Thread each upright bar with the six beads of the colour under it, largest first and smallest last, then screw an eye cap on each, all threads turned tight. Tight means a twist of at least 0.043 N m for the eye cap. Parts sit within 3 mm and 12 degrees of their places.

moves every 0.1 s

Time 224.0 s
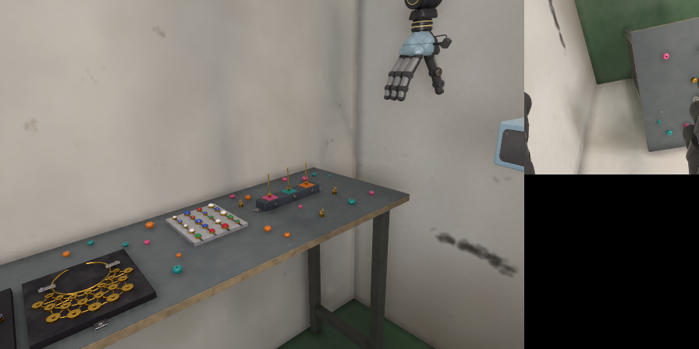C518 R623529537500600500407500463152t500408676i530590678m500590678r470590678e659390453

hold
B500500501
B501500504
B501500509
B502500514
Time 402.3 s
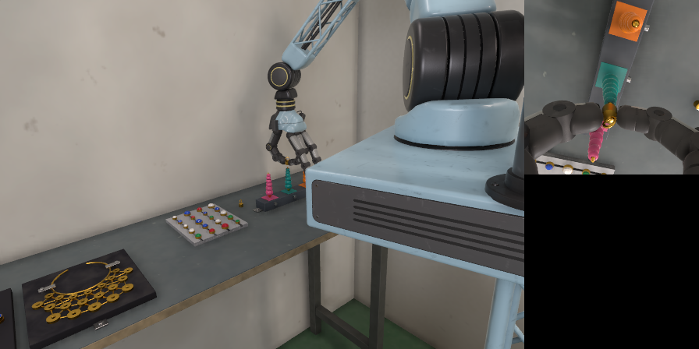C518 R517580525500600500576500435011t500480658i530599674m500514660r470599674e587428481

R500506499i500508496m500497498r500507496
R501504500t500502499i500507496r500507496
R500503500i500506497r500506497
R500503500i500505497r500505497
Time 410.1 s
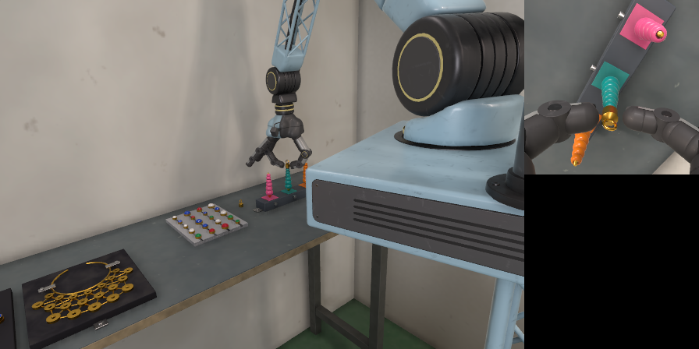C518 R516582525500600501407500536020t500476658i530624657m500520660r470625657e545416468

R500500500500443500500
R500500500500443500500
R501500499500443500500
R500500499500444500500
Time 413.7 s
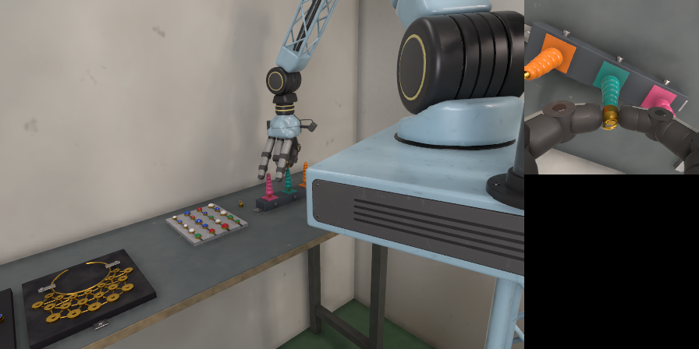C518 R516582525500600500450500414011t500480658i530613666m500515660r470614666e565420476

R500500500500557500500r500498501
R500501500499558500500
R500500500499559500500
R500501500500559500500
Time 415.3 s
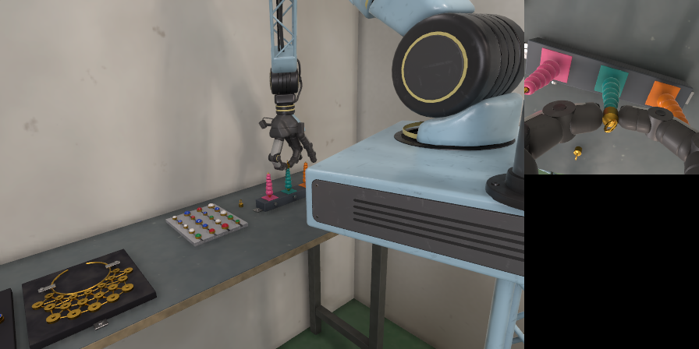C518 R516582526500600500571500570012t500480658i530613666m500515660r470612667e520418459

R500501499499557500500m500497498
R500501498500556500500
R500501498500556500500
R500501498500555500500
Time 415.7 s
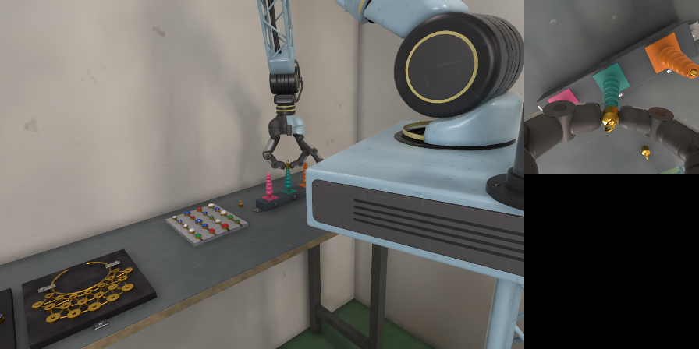C518 R517582525499600500600501508012t500480658i530613666m500515660r470612667e509421455

R499501499499554499500
R499500499499553499500
R499501499500552500500
R499501500500551500500
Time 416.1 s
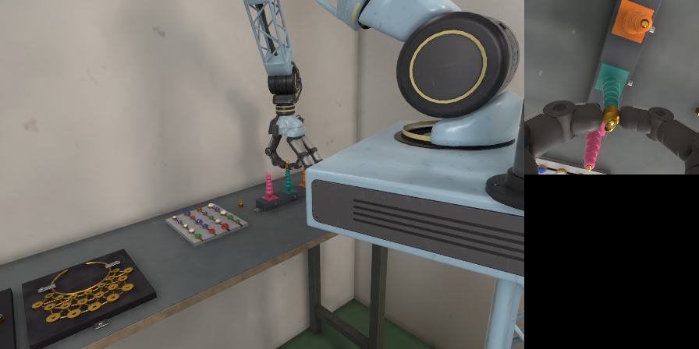C518 R516582525499600500573501431012t500480658i530613666m500515660r470612667e498426450

R499500500500550500500
R499501500500550500500
R500500500500550500500
R500501500499549500500
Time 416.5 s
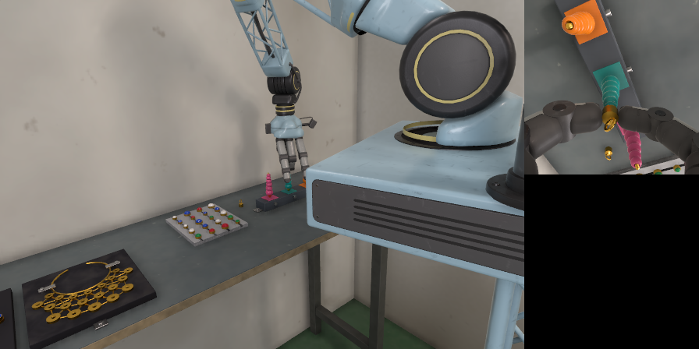C518 R516582525499600500511501401012t500480658i530613666m500515660r470612667e490432446

R500501500499535499500
R500500500500517499500
hold
hold
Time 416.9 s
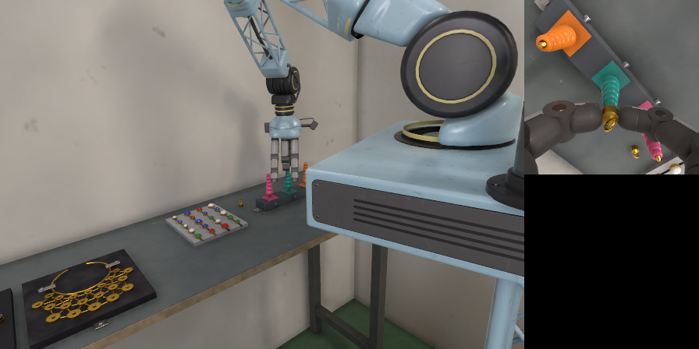C518 R516582525500600500488500401011t500480658i530613666m500515659r470612667e485436444

R501500500500495500500m500498499
R501500500500489500500t500501500m500499500
R501500500500475500500t500499500m500501500
R500500500500460500500
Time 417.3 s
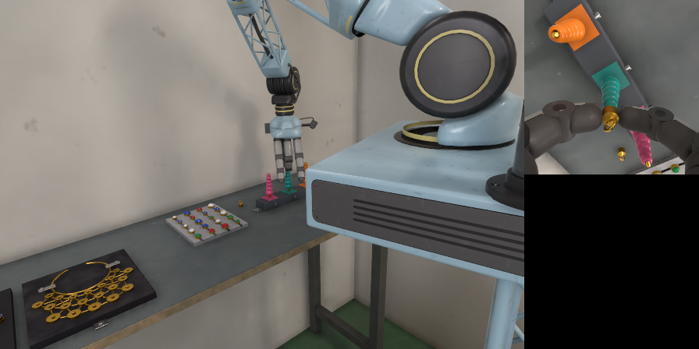C518 R516582525500600500511500401013t500480658i530613666m500516660r470612667e487434445

R500500500500452500500m500501500
R501499500500450500500t500498500m500501500
R501499500500450500500t500497500m500502500
R500499500500449500500m500503500
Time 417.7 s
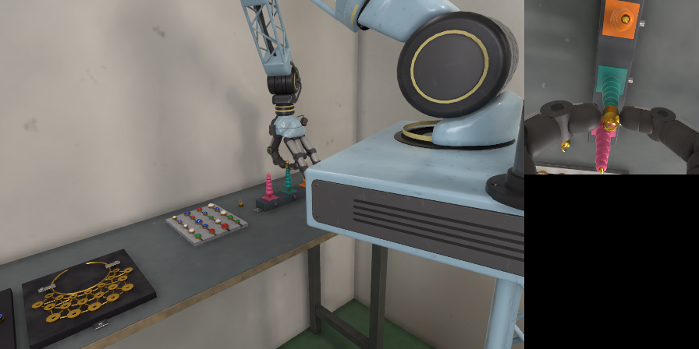C518 R516582525500600500573500431016t500478658i530613666m500517660r470612667e496428449

R500500500500448500500
R500500500500447500500i500506496m500503500r500506496
R501500501500447500500i500509493r500509493
R500499501500446500500i500509493r500510492
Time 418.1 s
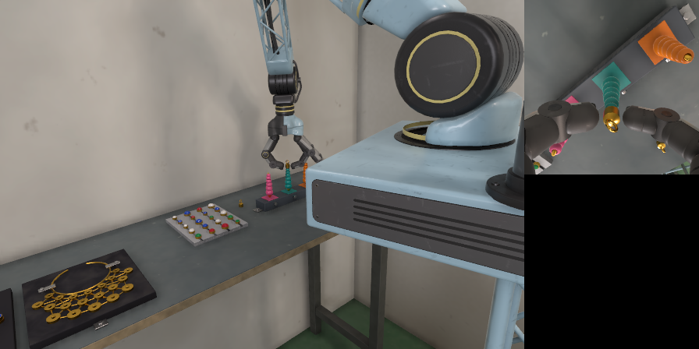C518 R516582525501600500600499498021t500476658i530620662m500520660r470618662e506423453

R500499500500446500500t500501500i500505495r500507494
R500499500500445500500i500505496r500505496
R501500500500444500500i500504496
R500500501500443501500i500505496
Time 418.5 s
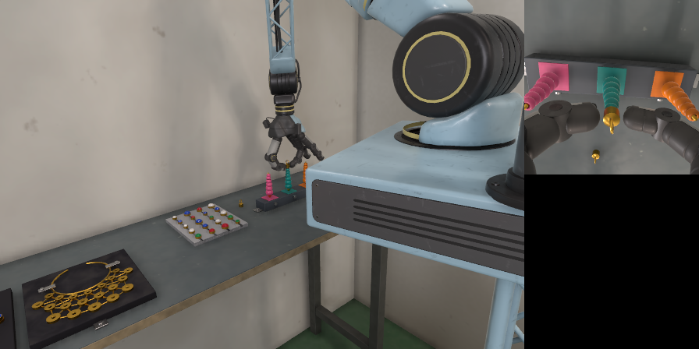C518 R516582525501600500579499562020t500477658i530621660m500521660r470624657e517419458

R500500500500443501500i500505496
R500499500500443500500
R500500500500443500500i500501499
R499500500500443500500
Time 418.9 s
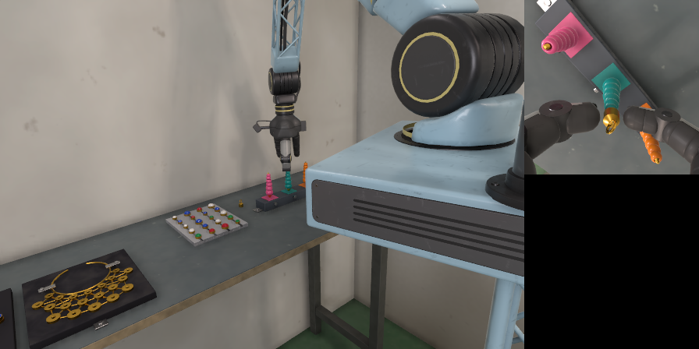C518 R516583525500600500500500600020t500477658i530624658m500521660r470625657e528417462

R500500500500444500500i500501499
R500499500500444500500
R500499500500444500500
R500500500500443500500
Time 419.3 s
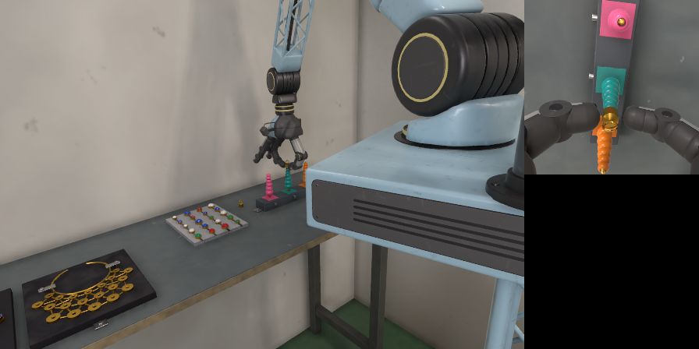C518 R516582525500600500429500570020t500477658i530623658m500521660r470625657e539416466

R500500500500443500500
R499500500500443500500
R500500500500444500500
R500500499500444500500
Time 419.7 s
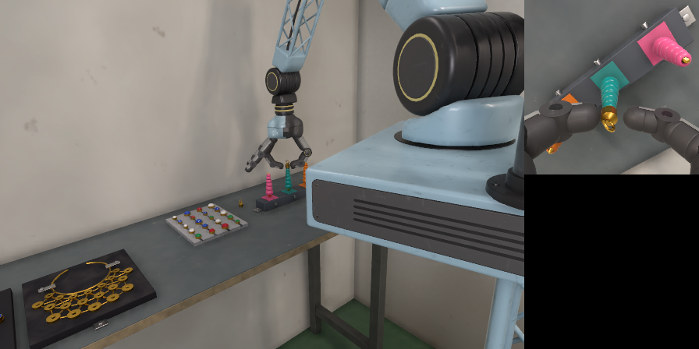C518 R516582525500600500400500508020t500477658i530623658m500521660r470625657e550417471

R500500499500443500500
R500500499500443500500
R501501500500443500500
R501500499500443500500
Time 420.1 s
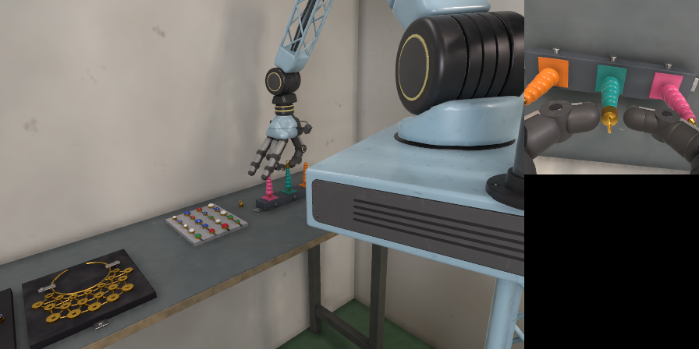C518 R516583525500600500432500427020t500477658i530623658m500521660r470625657e561419475

R500500499500444500500
R500500499500445500500
R500501500500446500500
R501500500500447500500
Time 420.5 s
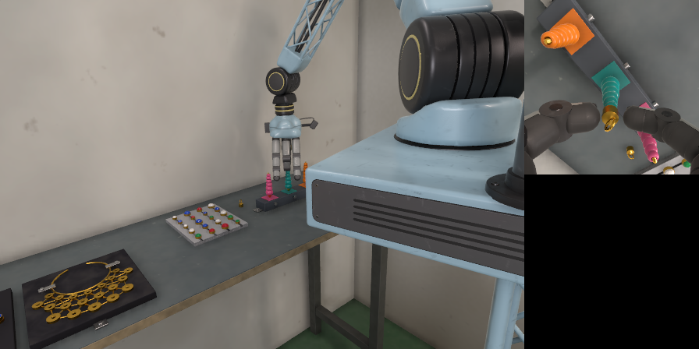C518 R516583525500600500503500400020t500477658i530623658m500521660r470625657e572423479

R501500500500447500500
R501500500500448500500
R500500500500448500500
R500500500500459500500
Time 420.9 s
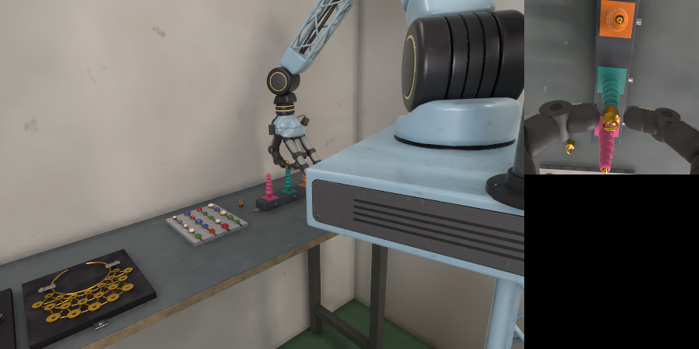C518 R516583525501600500569500427020t500477658i530623658m500521660r470625657e582428482

R500500499500479500500
hold
hold
hold
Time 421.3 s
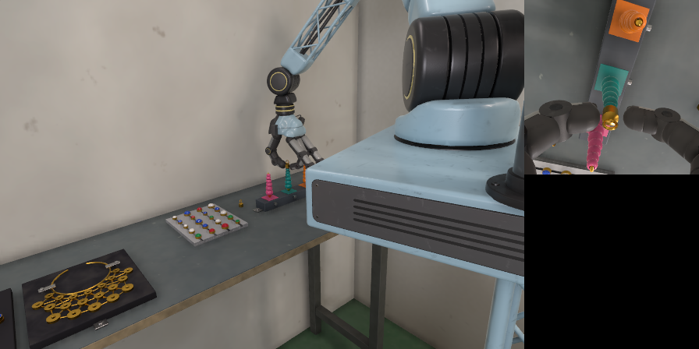C518 R516583525500600500576500435020t500477658i530623658m500521660r470625657e585430483

R500500500500502501500t500502500m500499500
R500500500500503501500t500505500m500495500
R500500500500503500500
R500500500500504500500t500504500m500495500
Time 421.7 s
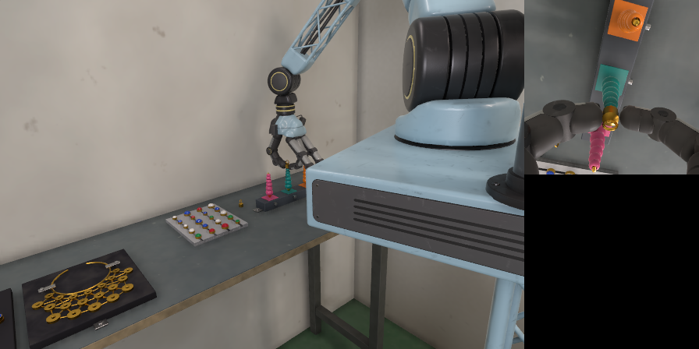C518 R516583525500600500574500432014t500480658i530623658m500517660r470625657e585430483

R500500500500504500500t500499500m500495500
R500500499500505500500t500499499m500499499
R500500499500509500500t500500499i500499501m500498499r500496504
R499500500500515500500t500502499i500497502m500499499r500493506
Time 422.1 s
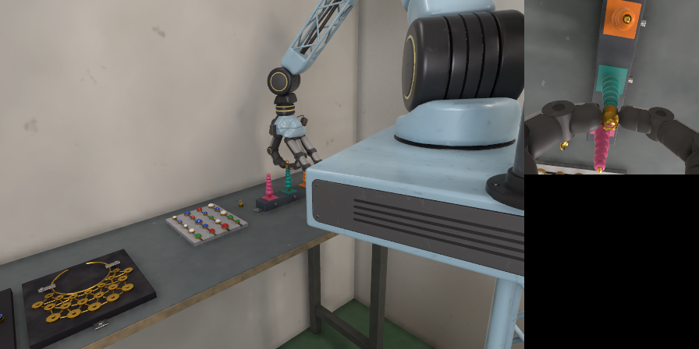C518 R516583525500600500566500425013t500480658i530623659m500516660r470623658e584429482

R500500500500529500500t500503499i500496503m500498499
R500500500500542500500i500497503r500496503
R499500500500551500500i500494505r500496503
R499499500500553500500r500496503
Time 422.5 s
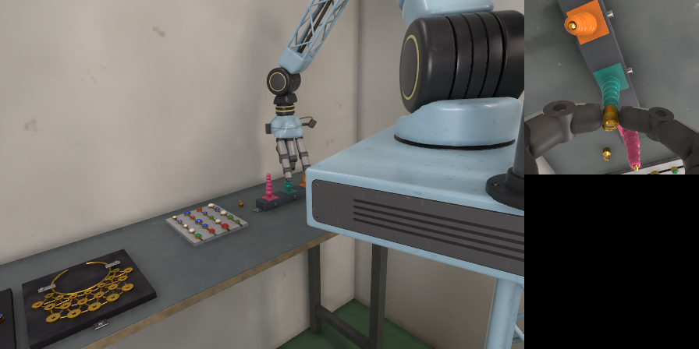C518 R516583525500600500513500401012t500481658i530617663m500515660r470617663e576425480

R499500500499554501500i500497502r500496503
R499500500499554500500r500497502
R500500500499554500500
R500499500500555500500i500498501r500498501
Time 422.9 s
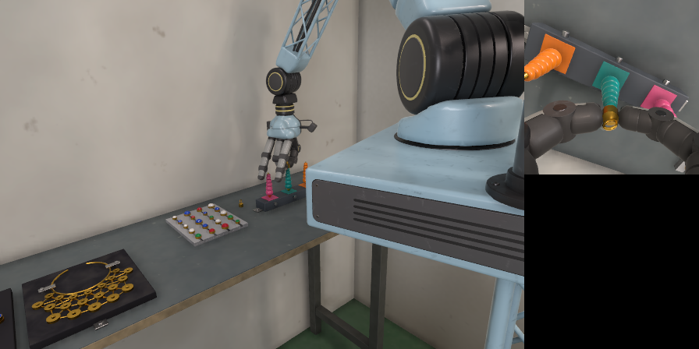C518 R516583525500600500441499419012t500481658i530615665m500515660r470613666e565420476

R500500500500556500500
R500500500500558500500
R500500500499559500500
R500499500499559500500
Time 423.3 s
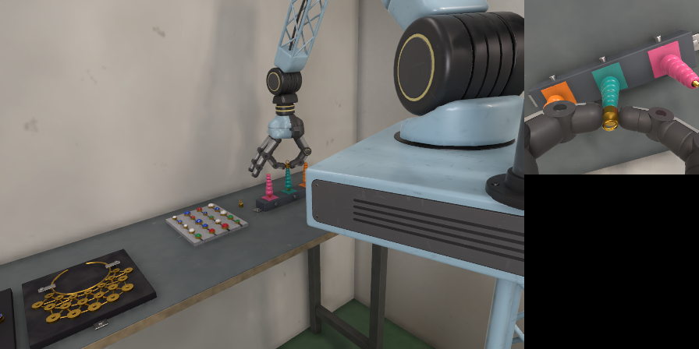C518 R516583525499600500401499488012t500481658i530613666m500515660r470612667e554417472

R500500500499559500500
R500500500500559500500
R500500499500559500500
R500499499500559500500
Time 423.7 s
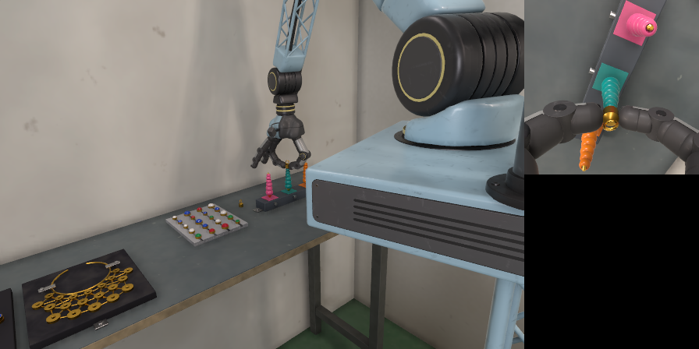C518 R516583525499600500424499565012t500481658i530613666m500516660r470612667e543416468

R500500500499559500500
R500500500499559500500
R500500500499559500500
R500500499500559499500
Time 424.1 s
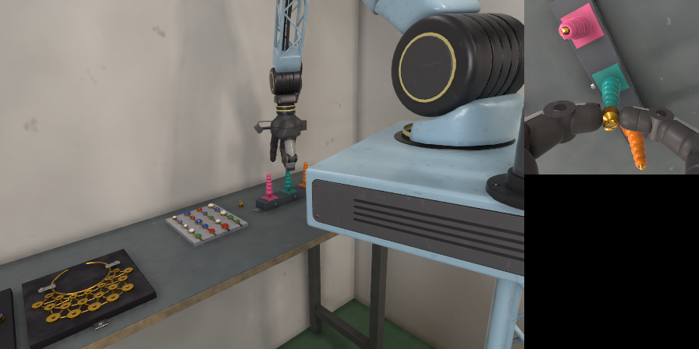C518 R516582525499600500496500600012t500481658i530613666m500516660r470612667e532416464

R499500499500559499500
R499500499500559500500
R500500499499559500500
R501500499499558500500e475506492
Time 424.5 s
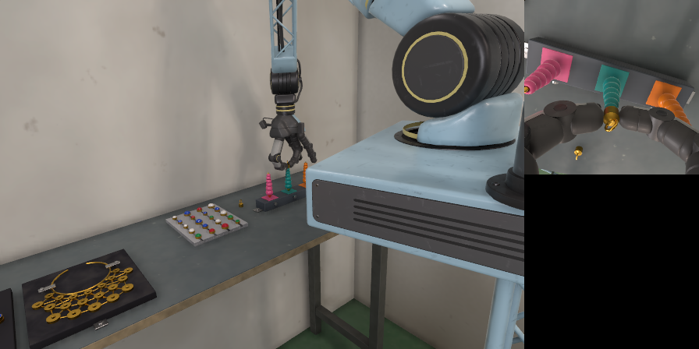C518 R516582525500600500571501570012t500481658i530613666m500516660r470612667e520418459

R500501499500557500500
R500500499500556500500
R500500499500556500500
R499500499499555500500
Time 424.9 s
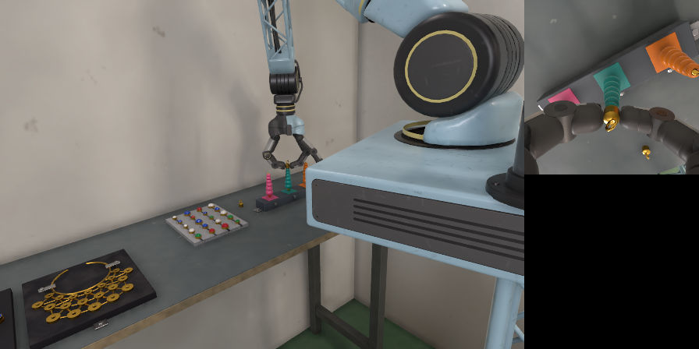C518 R516582525499600500600501498012t500481658i530613666m500516660r470612667e510421455

R500500500499554500500
R500501500500553500500
R500501500500552499500
R500500499500551499500
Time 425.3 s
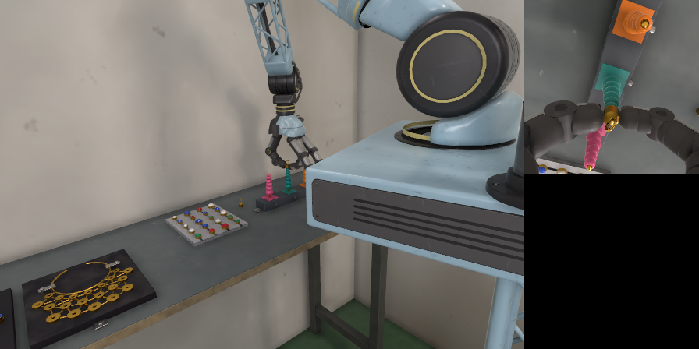C518 R516582525500600500573500431012t500481658i530613666m500516660r470612667e499426451

R499500499499550500500
R500500500500550500500
R500501500500550500500
R500501500500549500500
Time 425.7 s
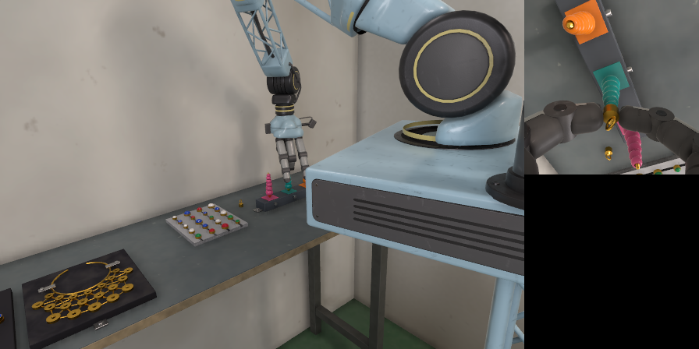C518 R516582525500600500511500401011t500481658i530613666m500516660r470612667e490432446

R501500500500535500500
R501500500500517500500
hold
hold
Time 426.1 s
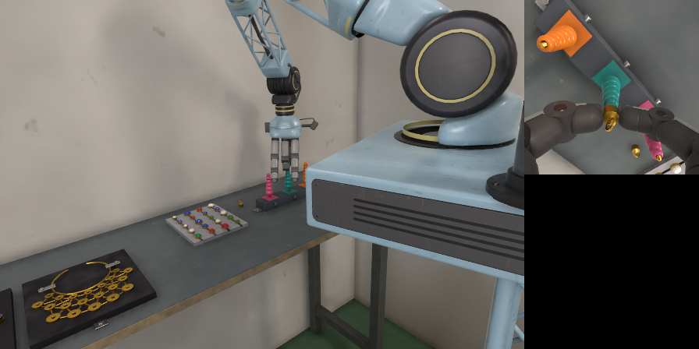C518 R516582525500600500487500401011t500481658i530613666m500516660r470612667e486435445

R500500499500495500500t500501500
R500500499500489500500m500499500
R501500499500474500500t500499500m500501500
R501500499500460500500
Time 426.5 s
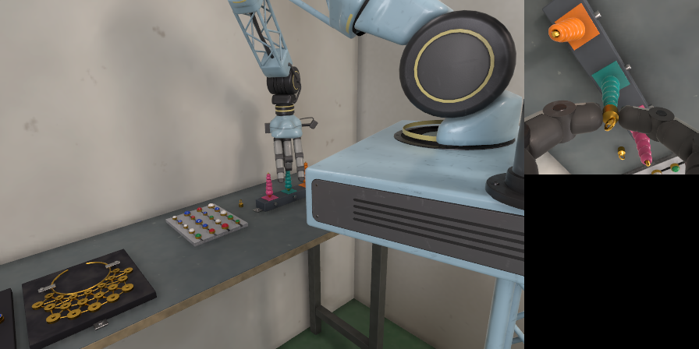C518 R516582525500600500512500401013t500480658i530613666m500516660r470612667e488433446

R501500500500452500500t500499500e519487507
R500500500500450500500t500499500m500502500
R500500500500450500500t500498500m500503500
R500499500501449500500t500497500
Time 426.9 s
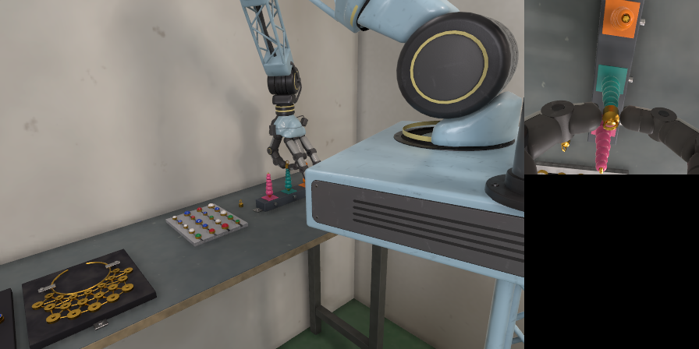C518 R516582525500600500573500431016t500479658i530613666m500518660r470612667e496428449

R500499500501448500500t500498500i500502499m500503500r500502498
R500499500500447500500i500507495r500507495
R501500500500447500500i500509493r500510493
R501500501500446500500i500508494
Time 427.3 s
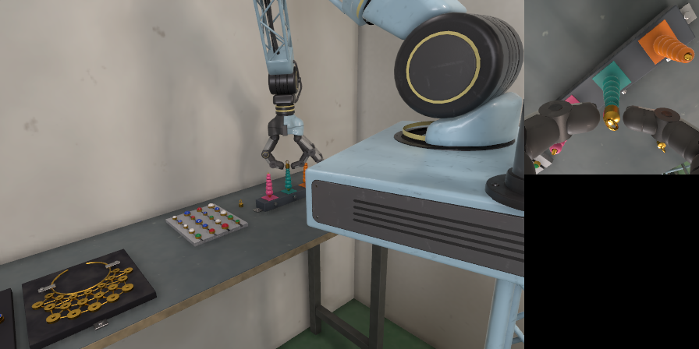C518 R517582525500600500600500499020t500477658i530620661m500521660r470620661e506422453

R500500500500446500500i500506495r500506495
R499499501500445500500
R500499501500444500500
R501499501500443501500i500501499
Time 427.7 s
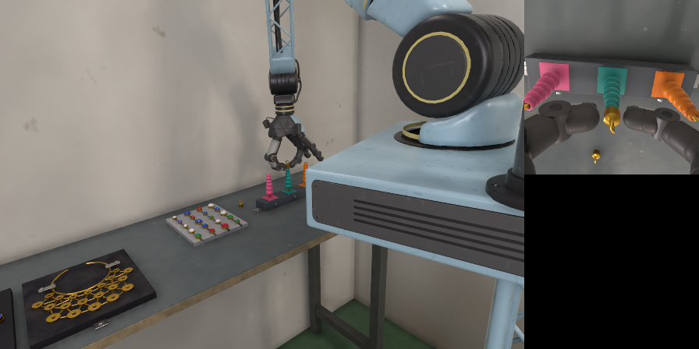C518 R516582525500600500579500562020t500477658i530624658m500521660r470624658e517419458

R500500500500443501500r500501499
R500500500501443500500
R500500500501443500500
R500499500500443500500
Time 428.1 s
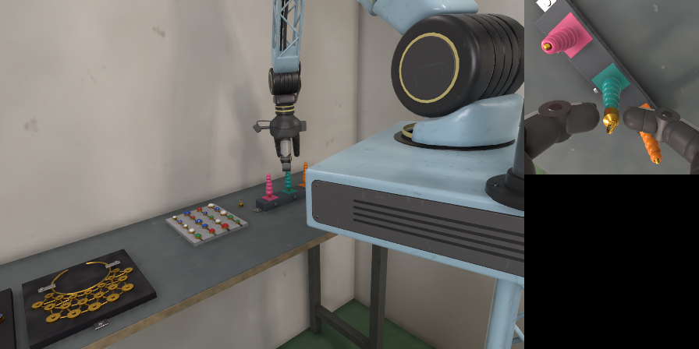C518 R516582525500600501510499600020t500477658i530625657m500521660r470624657e528416462

R500499500500444500500
R500500500500444500500
R499500499500443500500
R500500500500443500500
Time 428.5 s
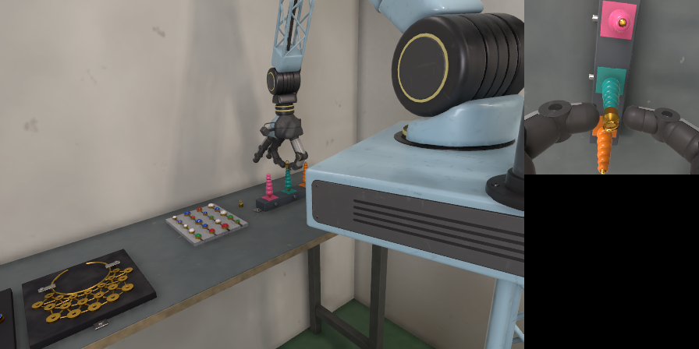C518 R516582525500600500428500570020t500477658i530625657m500521660r470625657e539416466

R500500500500444500500
R500500500500444500500
R500500499500443500500
R500500499500443500500
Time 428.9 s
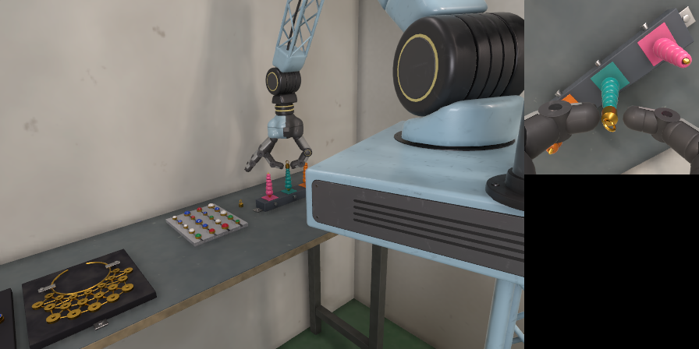C518 R516582525500600500400500497020t500477658i530625657m500521660r470625657e550417470

R500500499500443500500
R500500500501444500500
R500500500501444500500
R500500499500443500500
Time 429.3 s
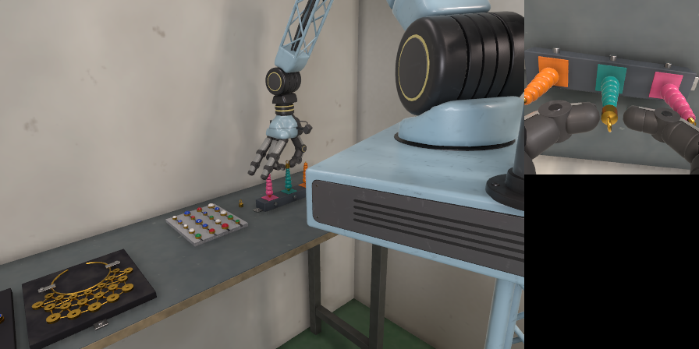C518 R516582525500600501432500427020t500477658i530625657m500521660r470625657e560419474

R501500499500443500500
R501500500500444500500
R501501499500446500500
R500500500500447500500
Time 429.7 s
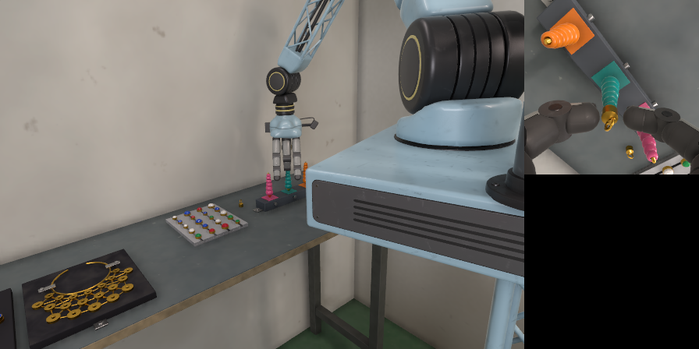C518 R516583525500600500503500400020t500477658i530625657m500521660r470625657e572423478

R500500500500448500500
R501500500500448500500
R500501499500449500500
R500500500501459500500
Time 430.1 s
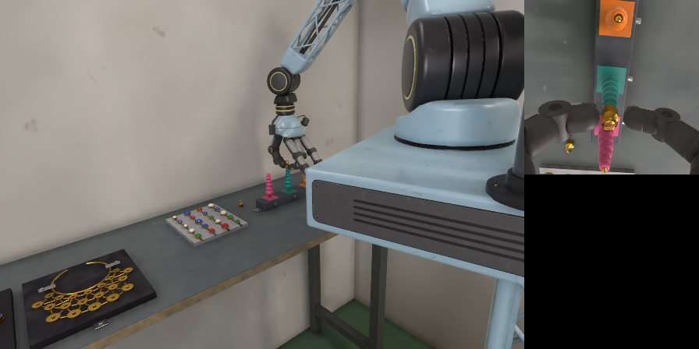C518 R516583525500600500562500422020t500477658i530625657m500521660r470625657e583428482

R500500500501478500500
hold
hold
hold
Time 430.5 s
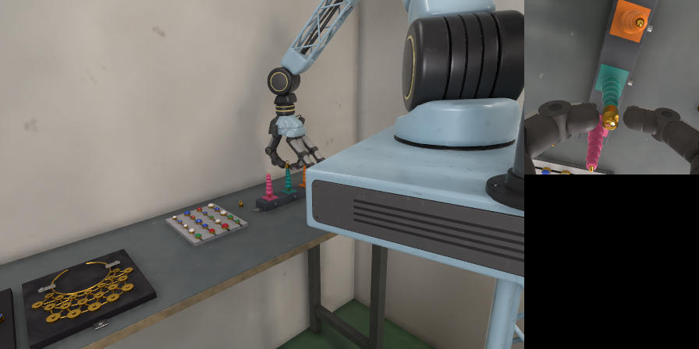C518 R516583525500600501576500435020t500477658i530625657m500521660r470625657e585430483

R500500500499502500500t500502500m500499500
R500500499499504500500t500505500m500495500
R500500500499504500500
R500500500500504500500t500504500m500495500
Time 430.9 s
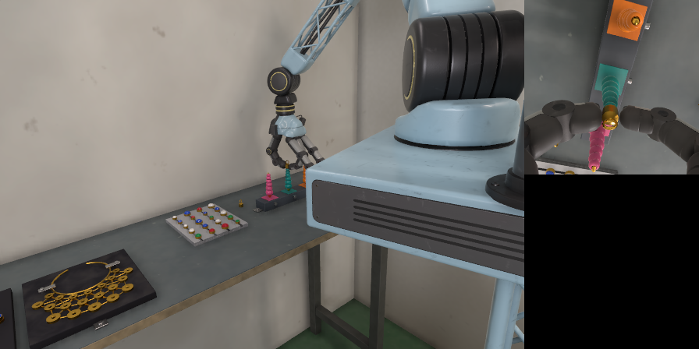C518 R516583525500600499574500432014t500480658i530625657m500517660r470625657e585430483

R500500500500504500500t500499500m500495500
R500500499500505500500m500500501
R500500500500509500500t500501499i500497502m500498499r500497503
R500500500500515500500i500494505r500493506
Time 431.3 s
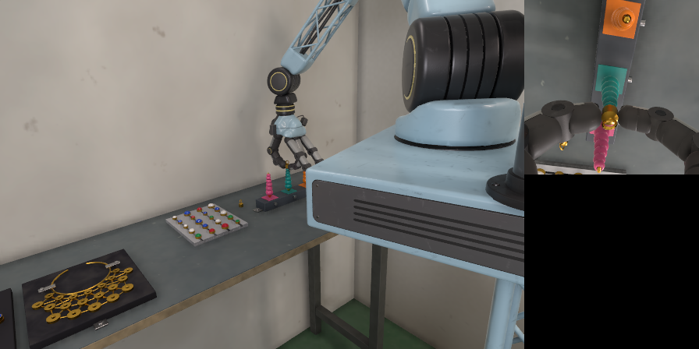C518 R516583525500600499568500427013t500479658i530624658m500515660r470624657e583429483

R499500500500529500500t500503499i500493506r500493506
R499500500500543500500i500494505m500498499
R499500500500551500500i500494505r500495503
R500499500500553500500i500495503r500496503
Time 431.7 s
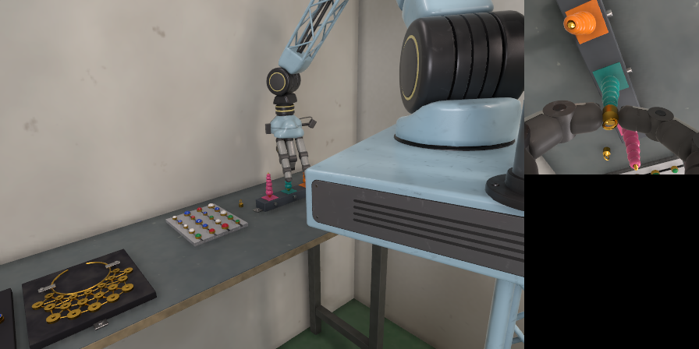C518 R516583525500600500513500401012t500480658i530616664m500515660r470616664e576425480

R500499500500554500500i500496503r500496503
R500500500499554500500
R500500500499555500500
R500500500499557500500
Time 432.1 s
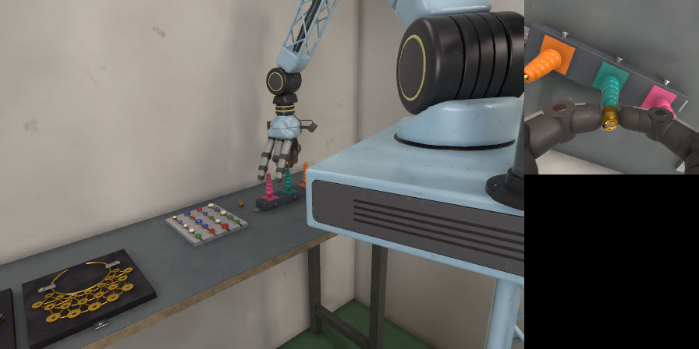C518 R516583525499600499440499420012t500480658i530613666m500515660r470613666e565420476

R500499500500558500500
R499500500500558500500
R500500500500557500500
R500500500499557500500
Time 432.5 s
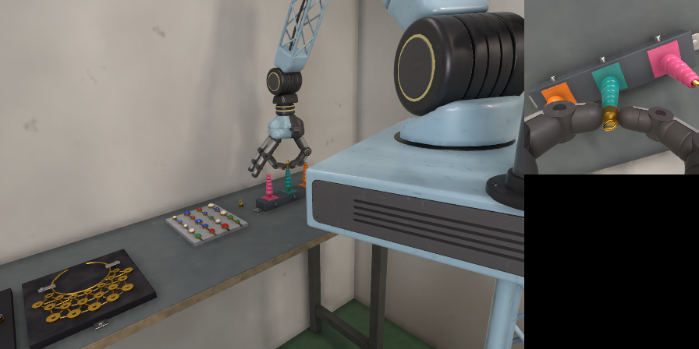C518 R516583525499600500401499488012t500480658i530613667m500515660r470613666e554417472

R500500499499558499500
R500500500499558499500
R500499500500558500500
R500499500500557500500
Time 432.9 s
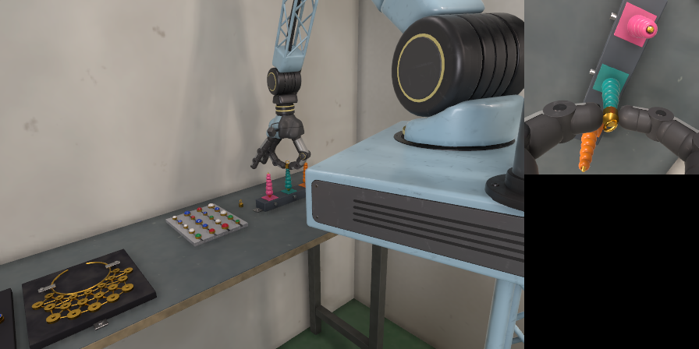C518 R516583525500600499417500556012t500480658i530613667m500515660r470613666e543416468

R500500500500557500500
R500500500499557499500
R501500500499558500500
R501500500500558500500
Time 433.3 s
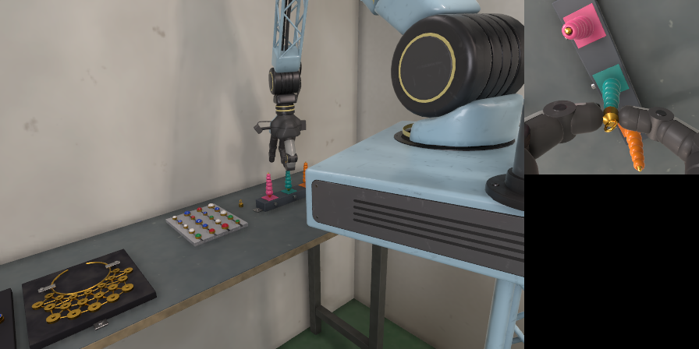C518 R516582525499600499493501600012t500481658i530613667m500516660r470613666e532416464

R501500499500558500500
R500500499500557499500
R500500499499557499500
R500500499499558500500e474506491
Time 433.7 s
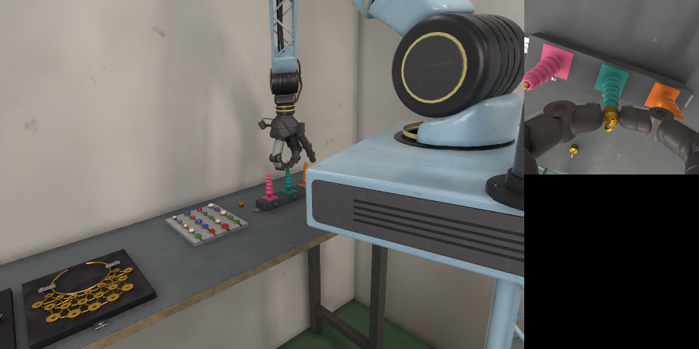C518 R517582525500600499567501574012t500481658i530613667m500516660r470613666e520418459

R500500499500557500500
R500500499500556500500t500501500m500496498r500499500
R499500499500555499500
R499500499499555499500
